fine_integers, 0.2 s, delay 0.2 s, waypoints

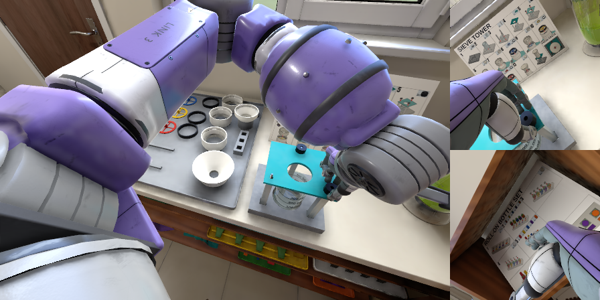R 264 -315 94, 98 21 0, 21 -98 0, 96, tips 15 -12 123, 21 106 124, 4 106 125, -13 107 122. L 459 69 167, 1 -1 -100, -91 -42 0, 28, tips 15 -25 124, 24 -69 125, 6 -69 125, -10 -41 66. Base. Head 50 46. Camera 149 61 499, 45 53 -72, 76 -65 0
26377,-31454,9400,-21125,-2230,-21093,9600,1495,-1208,12305,2111,10571,12422,396,10637,12530,-1254,10674,12161,45944,6906,16679,26438,-16915,139,2842,1496,-2526,12449,2400,-6874,12539,616,-6860,12534,-988,-4062,6592,0,0,0,8688,8089

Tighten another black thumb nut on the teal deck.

26414,-31473,9430,-21155,-2393,-21053,9600,1492,-1200,12307,2112,10562,12425,393,10631,12533,-1256,10665,12164,45931,6946,16621,26416,-16966,63,1863,1496,-3026,12449,2400,-6374,12539,616,-6360,12533,-990,-4061,6543,-22,-21,1,8647,8083
